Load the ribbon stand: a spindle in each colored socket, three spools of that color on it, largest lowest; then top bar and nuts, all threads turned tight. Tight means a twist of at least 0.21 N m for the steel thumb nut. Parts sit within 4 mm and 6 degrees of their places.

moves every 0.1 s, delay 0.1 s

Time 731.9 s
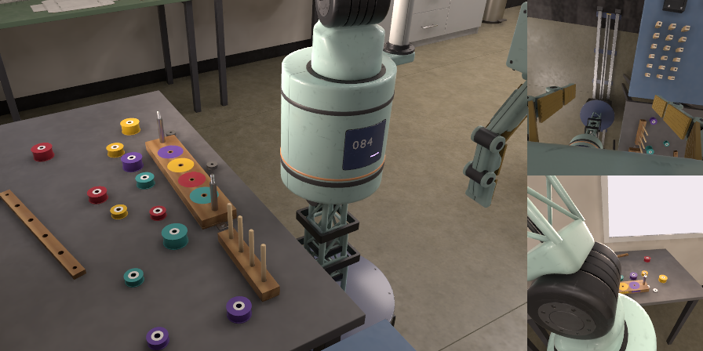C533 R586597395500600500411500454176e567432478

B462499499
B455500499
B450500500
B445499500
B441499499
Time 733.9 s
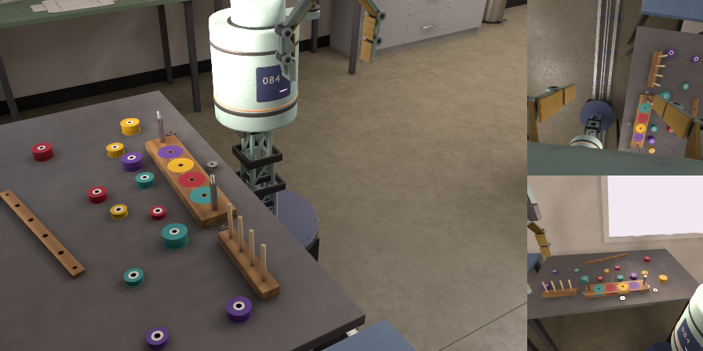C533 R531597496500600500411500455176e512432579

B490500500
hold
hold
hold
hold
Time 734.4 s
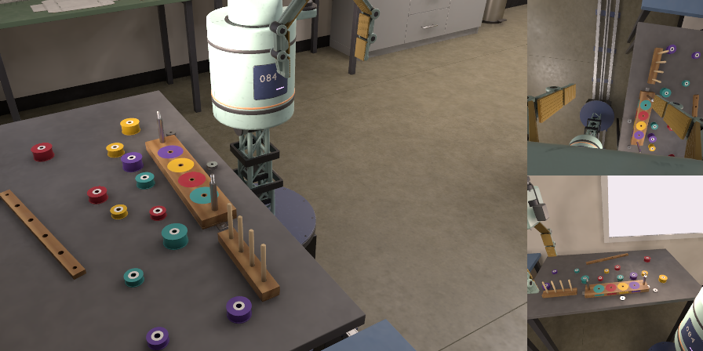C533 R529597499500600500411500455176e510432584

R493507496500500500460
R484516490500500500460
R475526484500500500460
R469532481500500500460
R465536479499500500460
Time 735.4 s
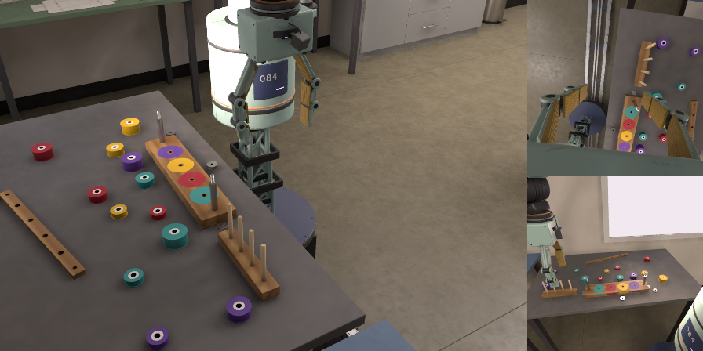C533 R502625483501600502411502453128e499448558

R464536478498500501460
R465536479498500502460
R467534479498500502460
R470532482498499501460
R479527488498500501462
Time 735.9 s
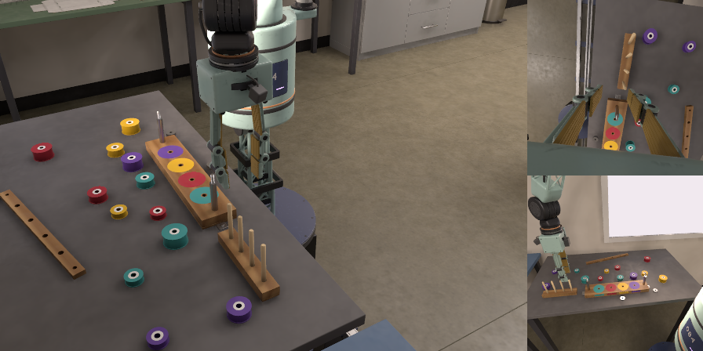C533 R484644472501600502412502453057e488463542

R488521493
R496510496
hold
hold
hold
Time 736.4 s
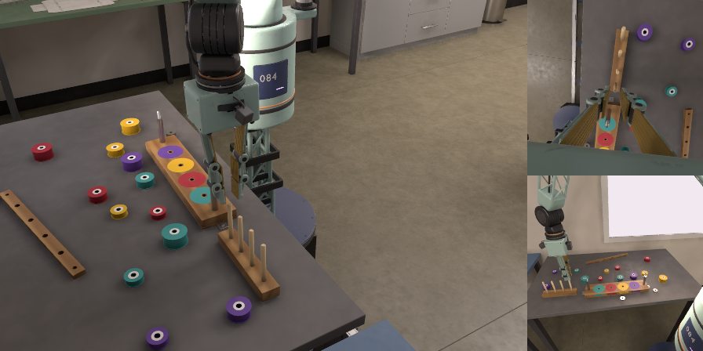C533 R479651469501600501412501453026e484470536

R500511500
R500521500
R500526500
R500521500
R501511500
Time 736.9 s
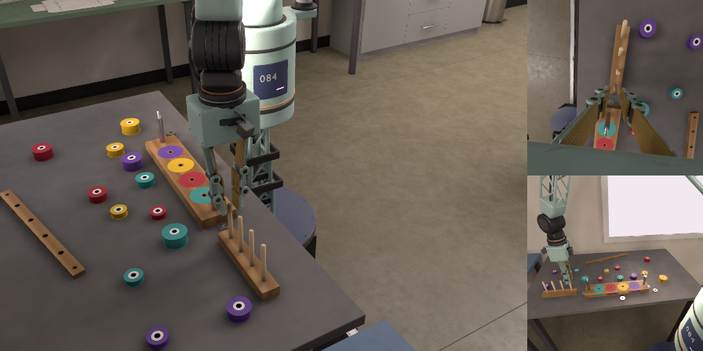C533 R479661469500600501412500453026e483476531

R500504500
R500499500
hold
hold
hold
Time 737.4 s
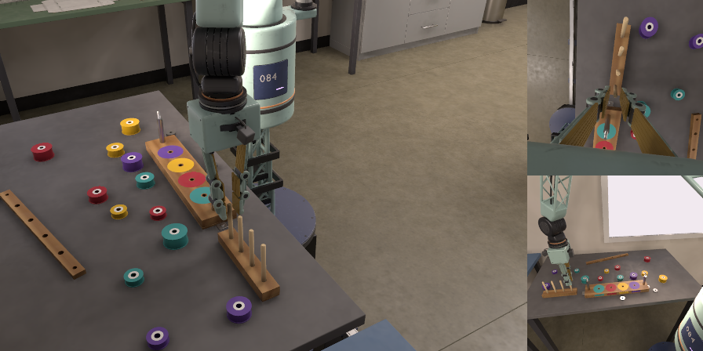C533 R479662469500600500412500453026e484476530

R500500500500500500474
hold
hold
hold
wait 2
R500495500
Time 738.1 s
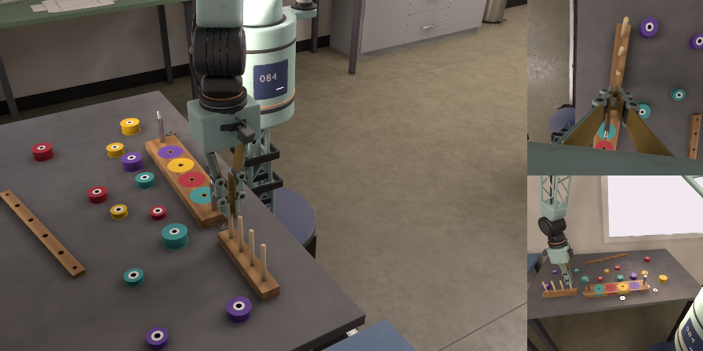C533 R479662469500600500412500453009e484476530

R500485500
R497478503
R493479507
R484485514
R473490525
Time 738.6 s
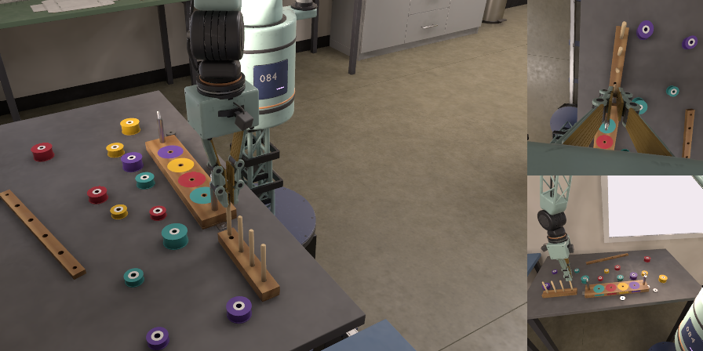C533 R477653471500600499412500453009e482469537

R466493532
R465494537
R466496539
R467498540
R469500541
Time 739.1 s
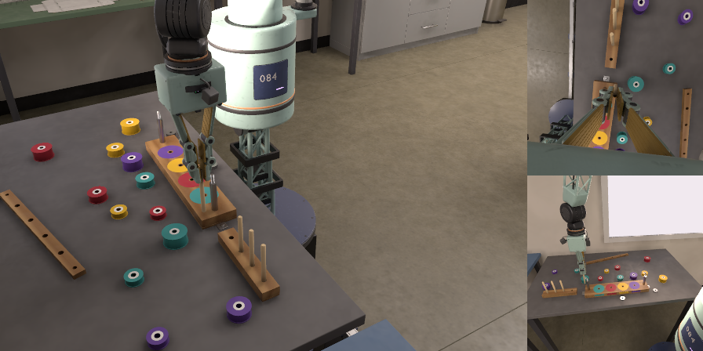C533 R461650488501600498412500453009e471462545

R471501543
R473501545
R475501546
R478500547
R480500548
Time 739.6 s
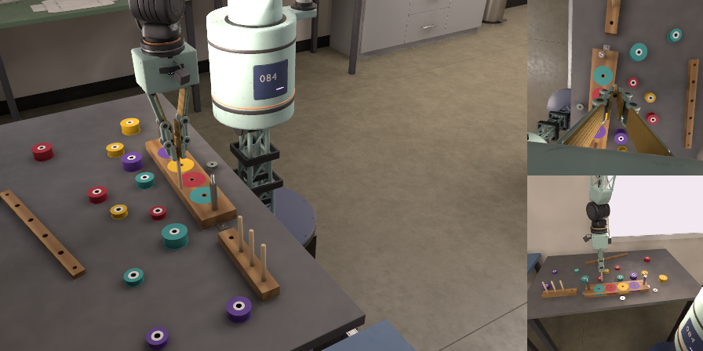C533 R445650511501600498412500453009e458456554

R482500549
R484500549
R487501550
R489501550
R492501549
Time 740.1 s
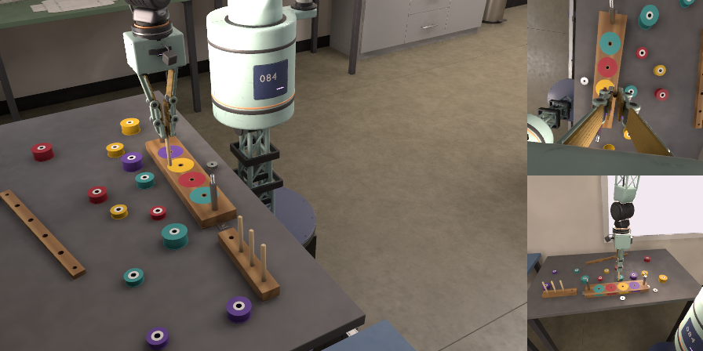C533 R436650538501600498412500453009e448451565

R494501548
R496505540
R498509527
R500510513
R500505504
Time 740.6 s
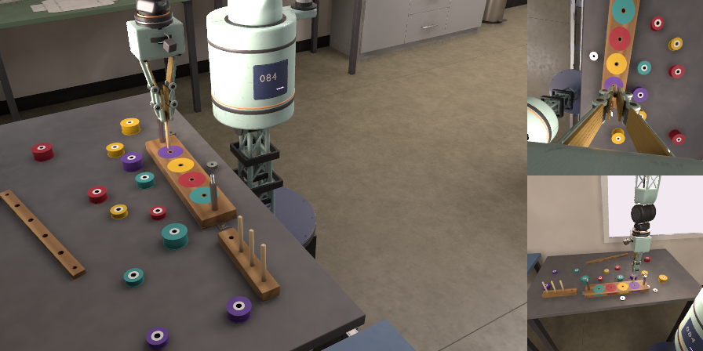C533 R433652561499600499411499454009e439450571

hold
hold
hold
hold
R499505501
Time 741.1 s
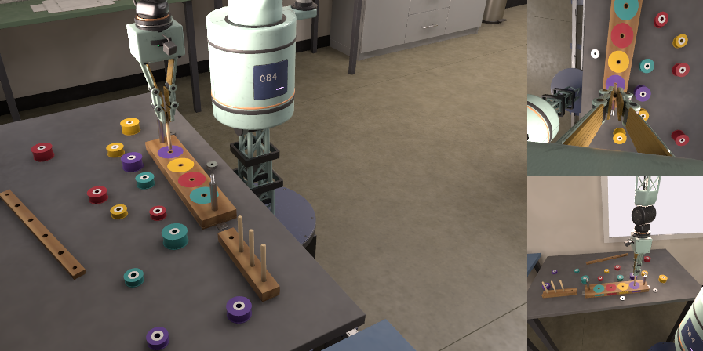C533 R433654562500600500412500453009e438451570

R499510501
R499513500
R500514500
R500514500
R500512500
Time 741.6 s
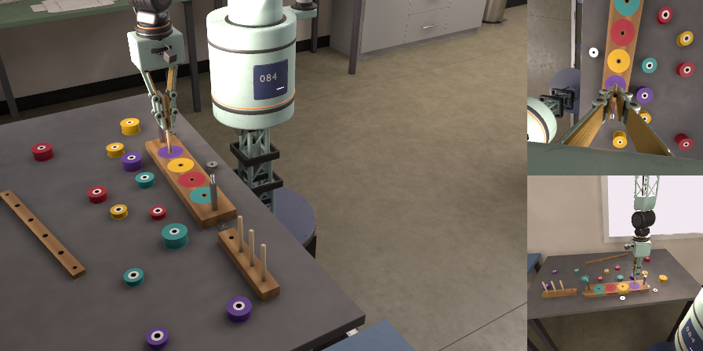C533 R432660562500600500412500453009e434458564

R501506500
hold
hold
hold
R500501500500499500517
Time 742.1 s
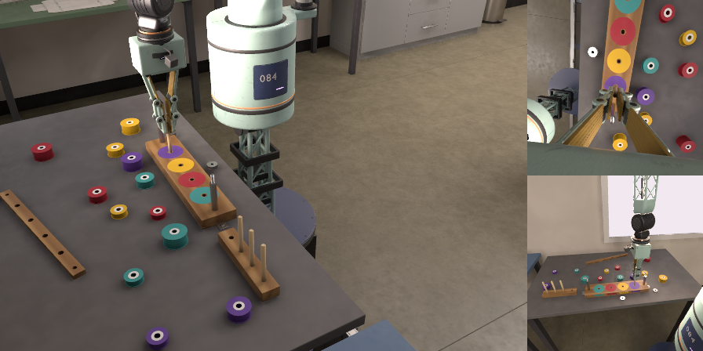C533 R432662562500600500412500453009e433459563

hold
R500501500500500500500
hold
hold
hold
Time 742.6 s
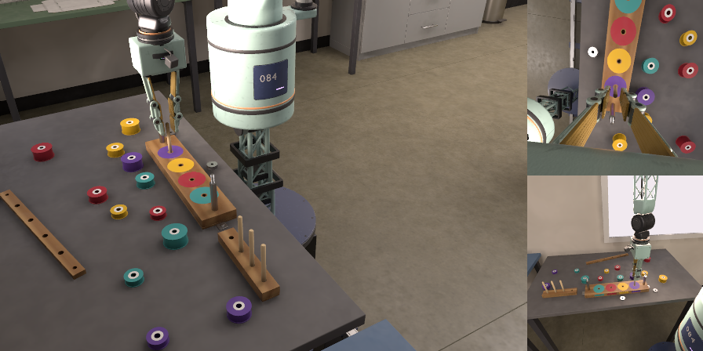C533 R432662562500600500412500453026e433459562

hold
hold
R500489500
R501479497
R507474487
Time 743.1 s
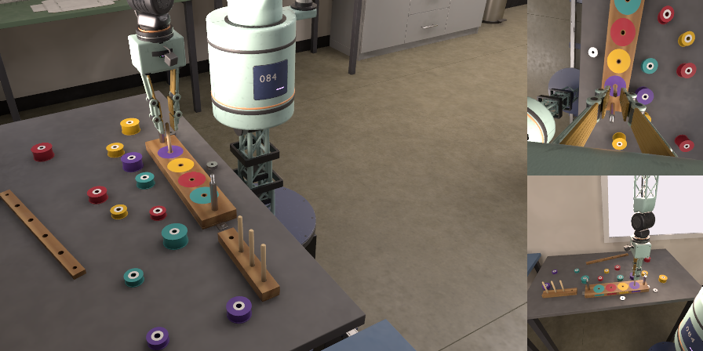C533 R432659562500600500412500453026e434458564

R514479473
R520487461
R523495454
R525499450
R526499451
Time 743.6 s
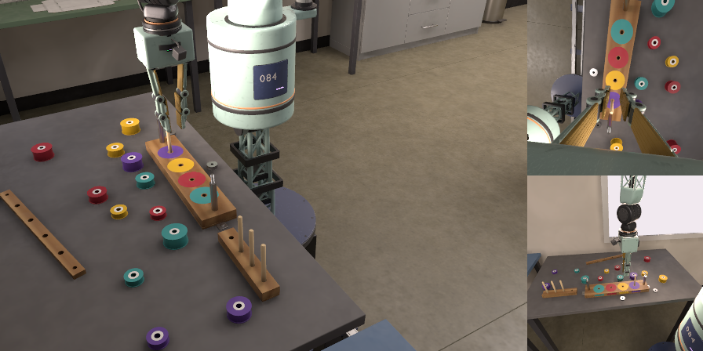C533 R441651544499600501412500453026e449450565

R526498451
R525499451
R526499451
R526499452
R526499452
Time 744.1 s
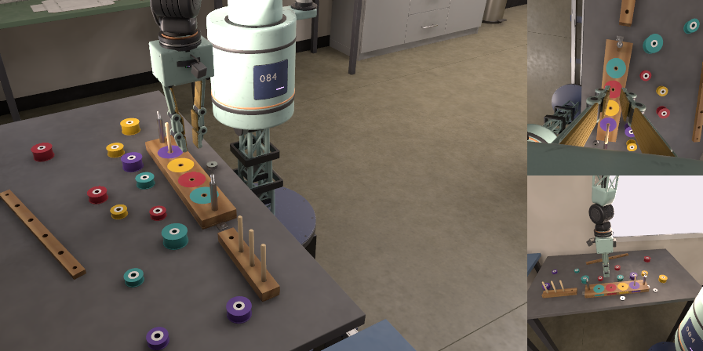C533 R455650518499600502412500453026e464454555

R525499451
R525500451
R525500451
R525499452
R526499451
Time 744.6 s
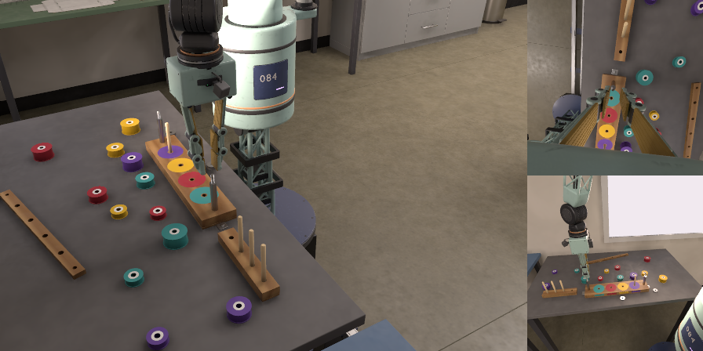C533 R468649491499600502412500453026e476460546

R525499451
R525499452
R524500454
R522501457
R516506467
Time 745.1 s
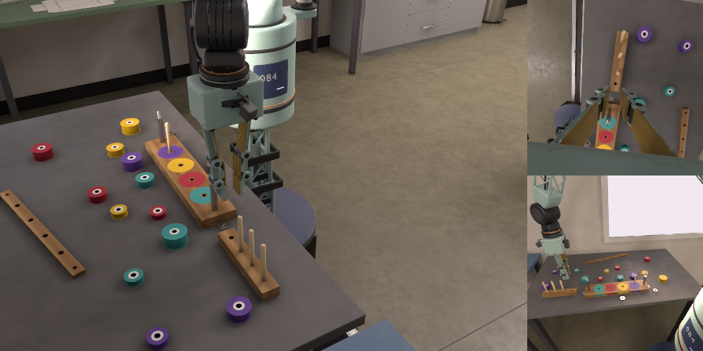C533 R481649466499600502412500453026e485469536

R510510480
R504507491
hold
hold
hold
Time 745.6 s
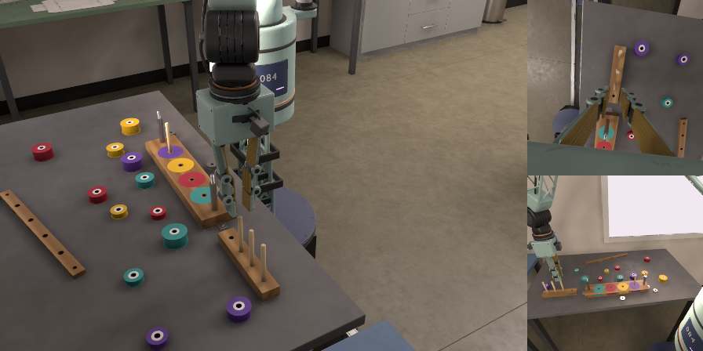C533 R485651458500600501412500453026e488475531

R500512500
R500522500
R500527500
R500521501
R500512500
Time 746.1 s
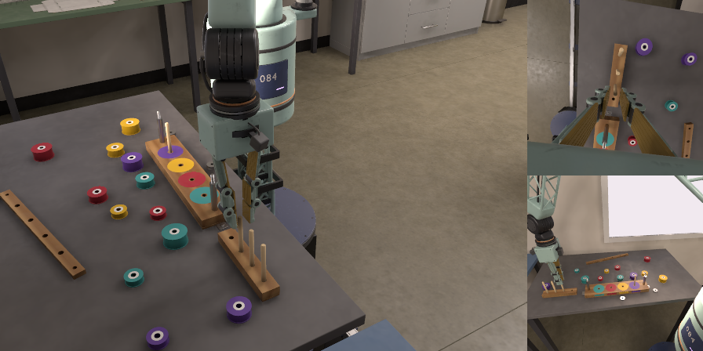C533 R485660458500600501412500453026e488479528

hold
R500500501
hold
hold
hold
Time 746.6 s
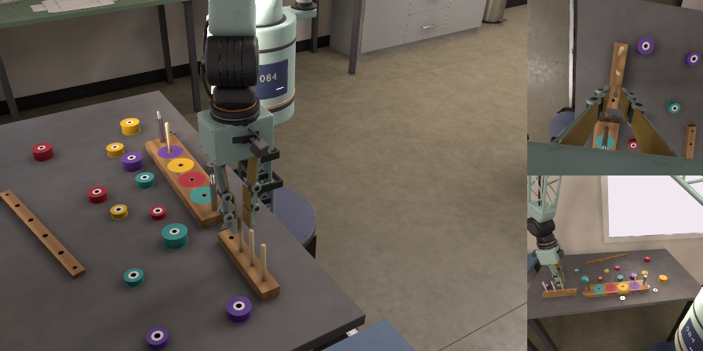C533 R485662458500600500412500453026e488481527

R500499500500500500474
hold
R500500500
hold
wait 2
R500495500
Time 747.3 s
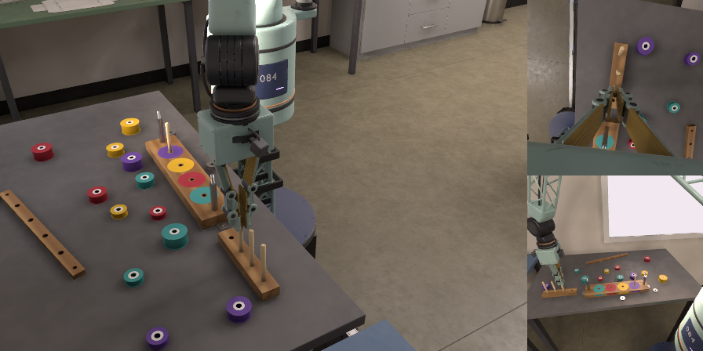C533 R485662458500600500412500453009e488481527

R500485500
R497478503
R493479508
R485486516
R475491527
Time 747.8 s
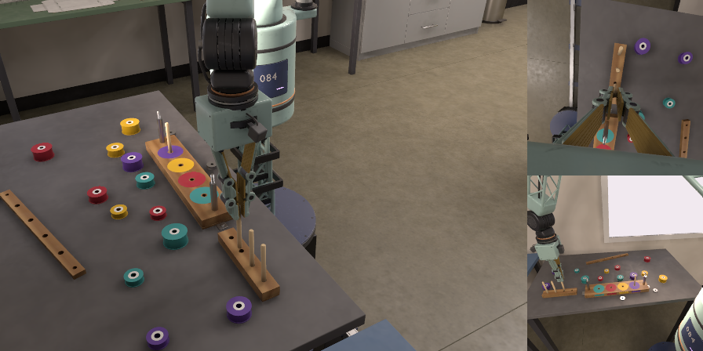C533 R484654460500600500412500453009e487475531

R468495537
R467495541
R468496543
R470496543
R472498545
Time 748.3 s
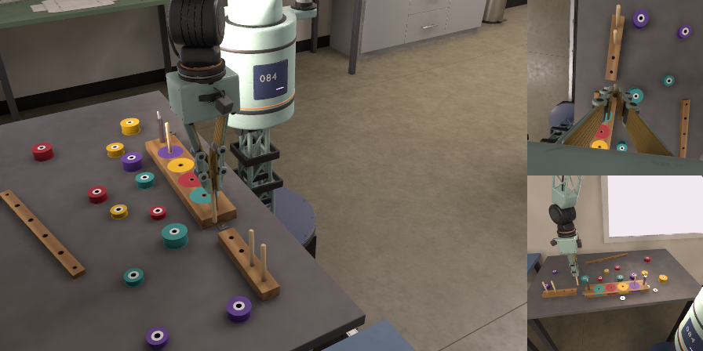C533 R468651479501600498412500453009e476465541

R474499546
R475500546
R476500547
R478501548
R480501549
